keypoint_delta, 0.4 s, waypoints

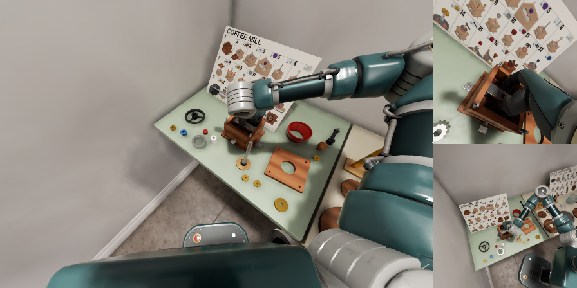R 113 441 381, -1 100 0, 63 1 78, 21, tips 15 29 124, 24 65 125, 6 65 126, -10 43 56, -22 41 51. Base. Camera 516, 0 84 54, 100 0 0

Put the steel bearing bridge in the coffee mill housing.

R501503500509499512490499489t500508498i499495499m500495498r500500500l501499501 B500500500
